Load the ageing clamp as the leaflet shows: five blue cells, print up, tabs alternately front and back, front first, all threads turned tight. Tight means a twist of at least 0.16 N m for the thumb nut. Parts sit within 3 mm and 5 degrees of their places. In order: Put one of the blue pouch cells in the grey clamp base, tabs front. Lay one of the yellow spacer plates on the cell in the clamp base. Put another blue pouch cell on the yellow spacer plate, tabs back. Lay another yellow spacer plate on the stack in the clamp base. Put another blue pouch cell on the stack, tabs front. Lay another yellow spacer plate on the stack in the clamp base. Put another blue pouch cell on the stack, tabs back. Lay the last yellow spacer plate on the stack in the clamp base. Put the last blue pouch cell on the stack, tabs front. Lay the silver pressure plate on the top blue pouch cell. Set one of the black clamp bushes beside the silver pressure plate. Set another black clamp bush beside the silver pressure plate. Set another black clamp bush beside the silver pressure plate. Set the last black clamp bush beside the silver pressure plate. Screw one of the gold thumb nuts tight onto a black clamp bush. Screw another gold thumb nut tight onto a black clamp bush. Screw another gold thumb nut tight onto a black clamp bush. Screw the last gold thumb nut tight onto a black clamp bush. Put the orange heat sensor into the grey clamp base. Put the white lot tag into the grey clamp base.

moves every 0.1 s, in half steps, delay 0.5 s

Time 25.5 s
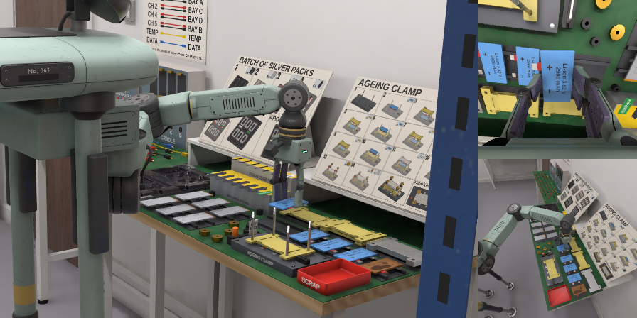C513 R536631709500600500426500568047e447588714

R485530398498410501500e518508504
R491572428498426501500e518530514
R495602458498444501500
R497608482498468501500
R498598494
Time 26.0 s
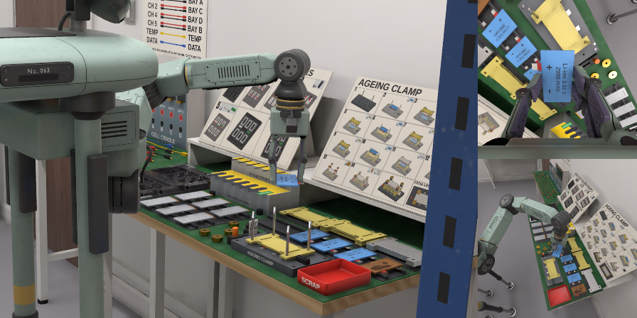C513 R532613685500600501400500492047e446569708

R500570500
R500548500
R498524501
hold
R500500500
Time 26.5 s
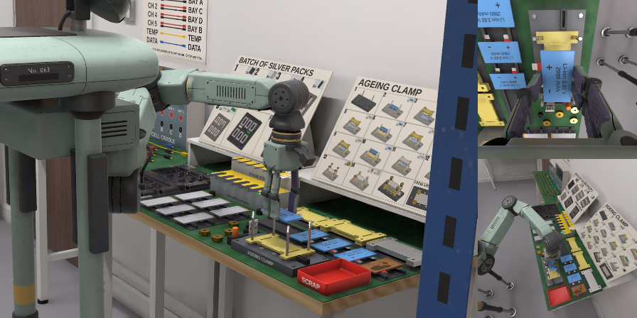C513 R530631669499600501421500439047e449573710

hold
R500502500
R500510500
R501518502
R500518500
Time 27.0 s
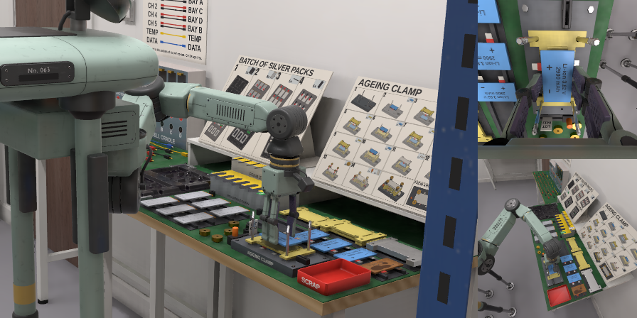C513 R529642669500600500421500438047e450578711

R500512500
hold
hold
R500502500500500500510
R500502500500500500508
hold
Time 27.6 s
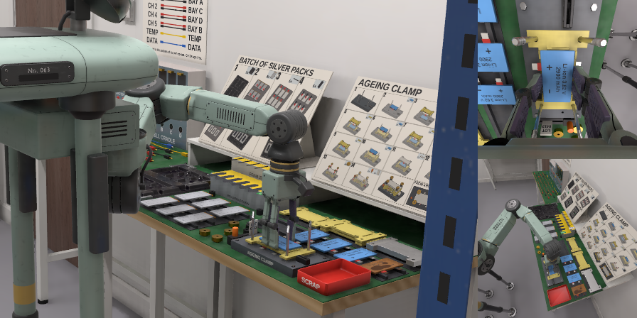C513 R530645669500600500421500438047e450579712

hold
hold
hold
R501470502
R506444507500500500507
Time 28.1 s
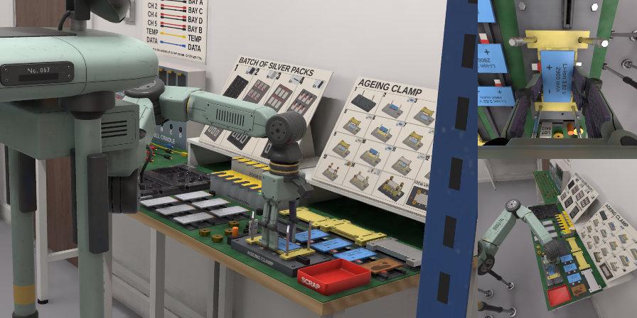C513 R530645669500600500421500438050e450580712

R533434528
R564442551
R582462567
R590480573
R590496573
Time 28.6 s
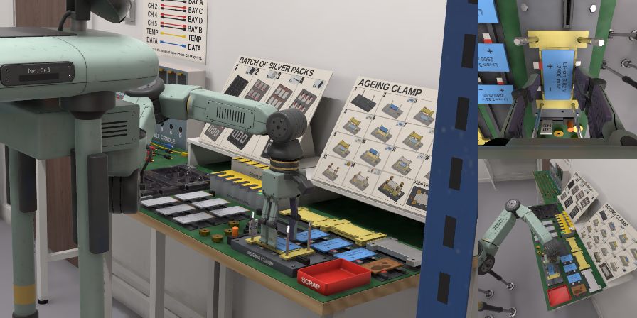C513 R530642669500600500421500438055e450579712

R593504576
R593516576
R590526573
R578536564
R564542553
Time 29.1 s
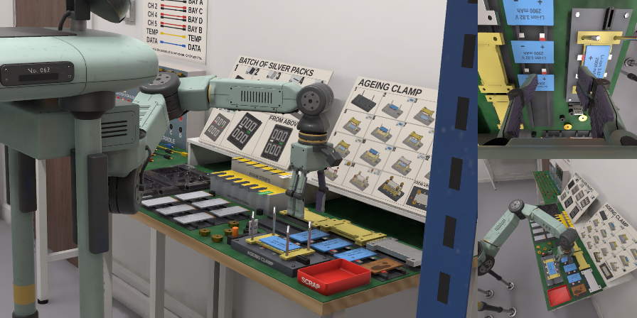C513 R550631685499600499421499438062e463577709

R542544534
R523538516
R508522506
R502508501501502498500
hold
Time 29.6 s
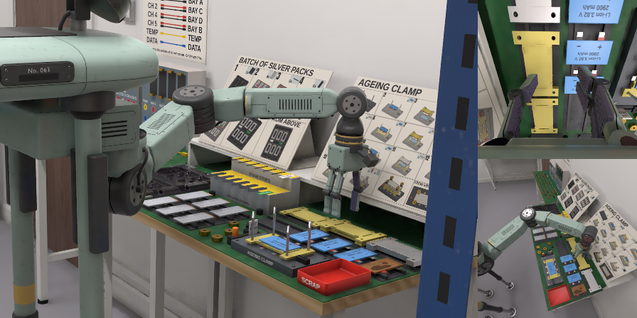C513 R569636701499600499421499438062e478582705

hold
R505516503
R508532506
R508534506
R503524503
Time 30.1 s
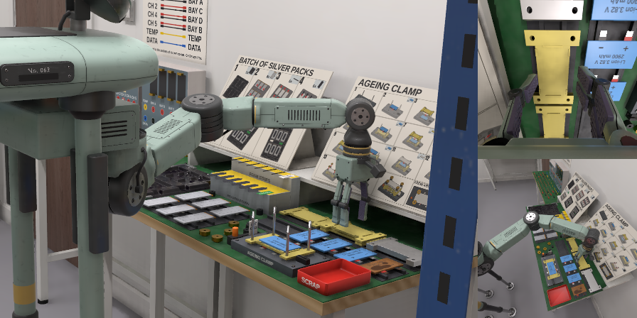C513 R574642705500600500421500439062e483587704

R501510502
hold
R500500500
R500500500500500500486
hold
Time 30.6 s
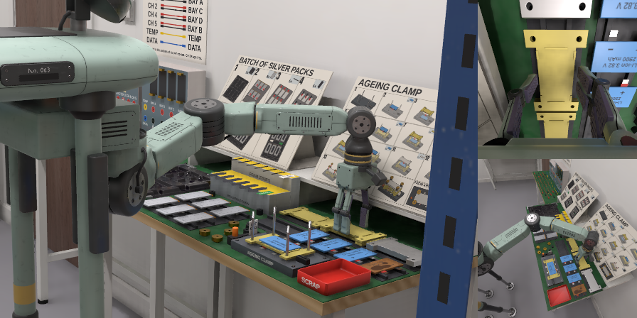C513 R575648706500600500421500439062e484589704

R500500500
hold
hold
hold
hold
R500500500500500500490
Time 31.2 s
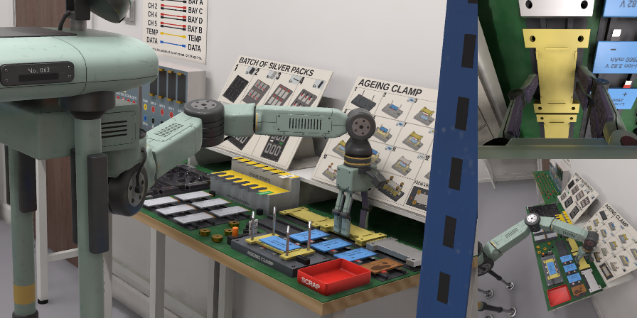C513 R575649706500600500421500439058e484590705

hold
hold
hold
hold
R495478495
R484452488
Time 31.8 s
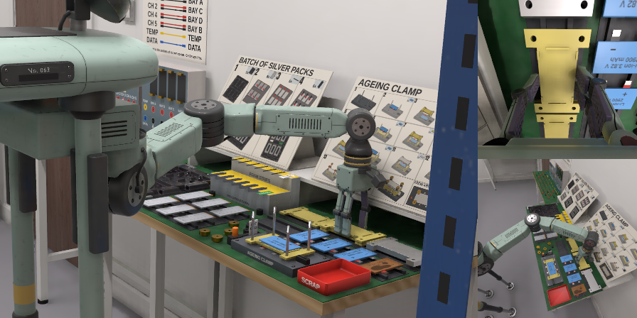C513 R575649706500600500421500439055e484590705

R462430469
R439426450
R423430438
R418440433
R413450430
R410456427
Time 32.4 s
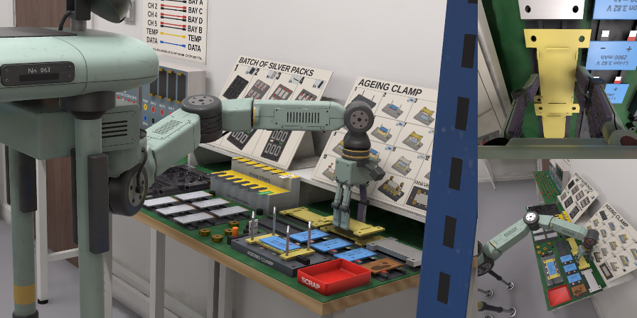C513 R573642704501600500421501439055e483587705

R407462426
R409472425
R415490430
R425506438e462526514
R450522460499498502500e484540517
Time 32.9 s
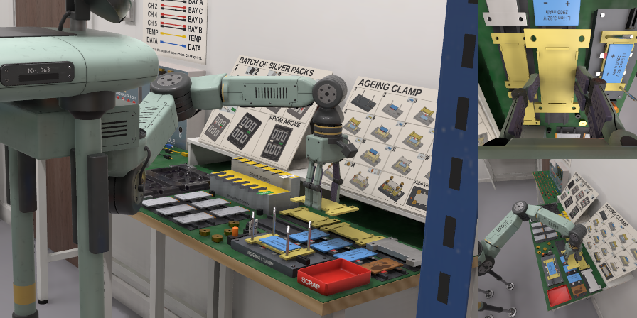C513 R552627688501600501421502439055e466576708

R476530482
R492522494
hold
hold
hold
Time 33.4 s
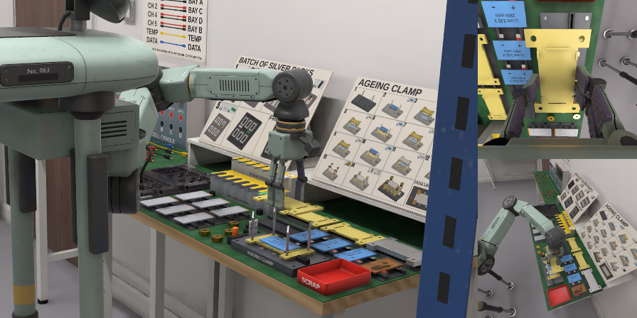C513 R530624670501600501421501439055e450575710

R500510500
R500522500500502500500
R500528500
R500526500
R500532500
R500540500
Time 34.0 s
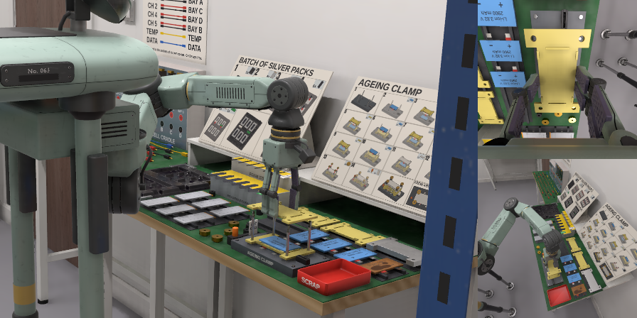C513 R529627669500600500421500438055e450576711

R500548500
R500550500
R500540500
R500524500
hold
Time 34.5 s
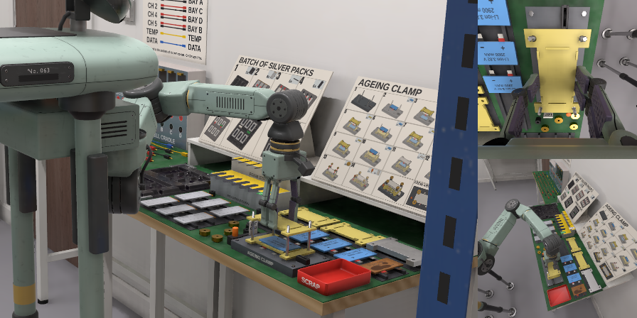C513 R529635669500600500421500439055e450579712

R500502500
hold
hold
R500502500500500500510
R500502500500500500508
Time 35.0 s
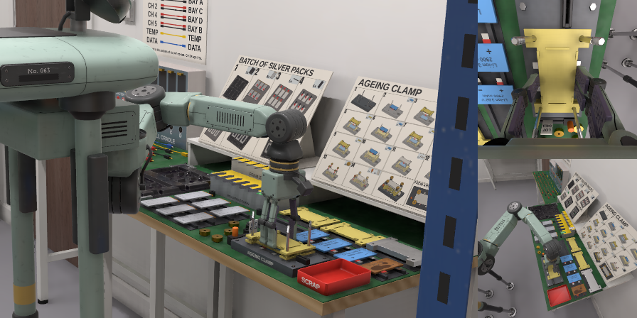C513 R529644669500600500421500439055e450584713

hold
hold
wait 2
R501472502500508500500
R503442503500522500493
R511414516500554500500
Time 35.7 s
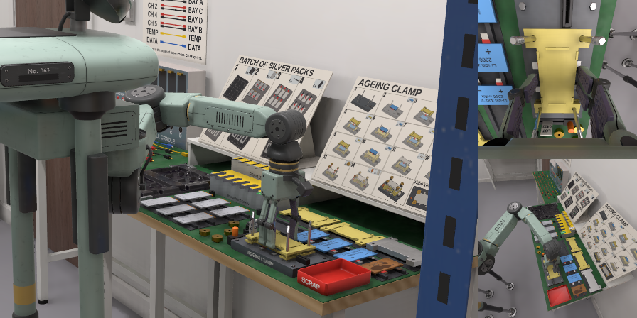C513 R529645669500600500421500439063e450584713

R521408532500582500500
R533418553501598502500
R544438571501606502500
R551478581500604500500
R554512585500604500500e529518500
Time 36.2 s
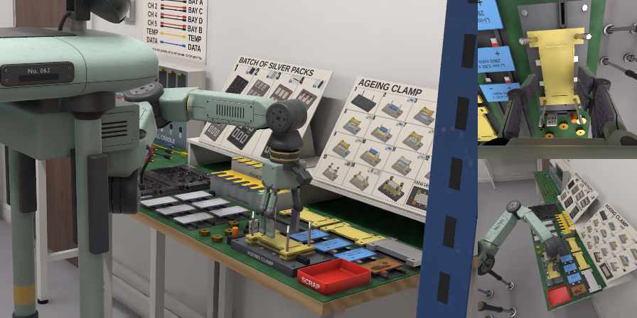C513 R530634670500600500411501455058e450582712

R550548578500600500500e515494496
R541572568502594499500e508506500
R530586550502566499500e510532506
R519586530502532499500e506546509
R510568514
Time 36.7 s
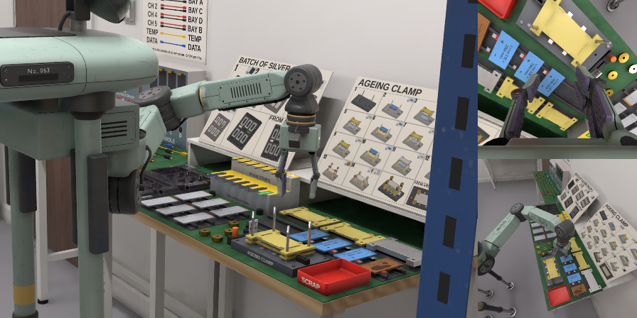C513 R540622686500600499406501533056e456585713

R504548505501502498500
R501526502
hold
hold
hold
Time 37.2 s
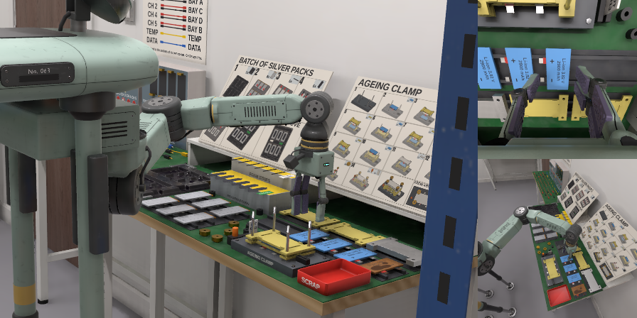C513 R548642699499600499439500579056e460592713

R500514500
R500528500500502500500
R500528500
R500518500
R500508500
hold
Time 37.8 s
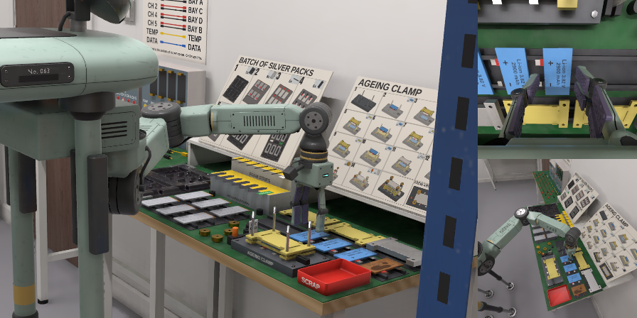C513 R548645699500600500439500579056e460594714

hold
R500500500500500500485
hold
hold
hold
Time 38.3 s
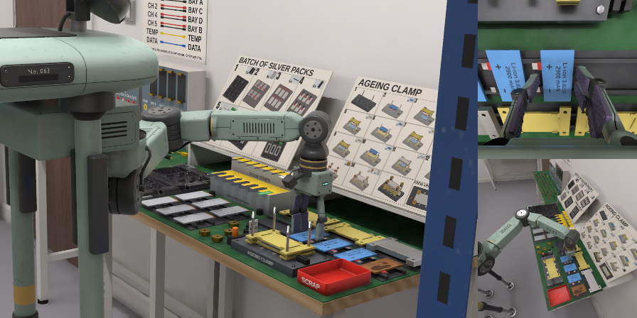C513 R548650699500600500439500579056e459596714

hold
hold
hold
R500500500500500500492
hold
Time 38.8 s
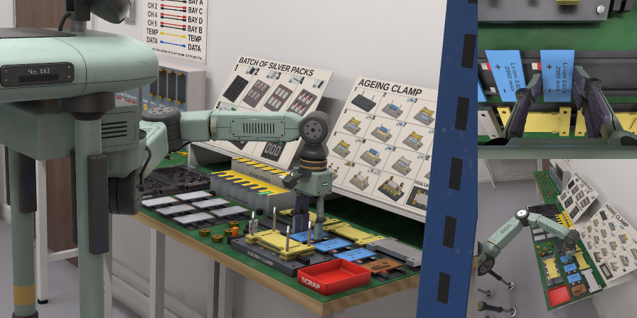C513 R548650699500600500439500579047e459596714

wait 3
R499480498500480500500
R499460498500456500500
R496446495500424500500
R494446493500402500500
R493450489500392500500
R492454486500388500500
